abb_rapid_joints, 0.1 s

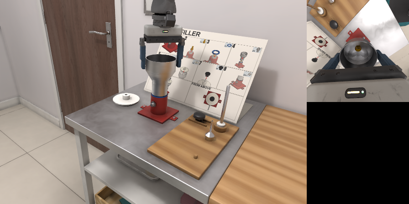R joints -24 44 72 0 64 -66, 659 264 1035, 0 0 -100, -100 0 0, 110. Torso joints 555. Camera 455 -395 1241, 24 86 -45, 97 -25 3
MoveAbsJ [-23.9,44.1,71.7,-0.2,64.4,-66.2], vmax, fine, tool0;
g_MoveTo 110.0;
Set_torso [555.0];

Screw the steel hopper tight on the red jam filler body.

MoveAbsJ [-23.9,44.3,71.5,0.0,64.8,-94.8], vmax, fine, tool0;
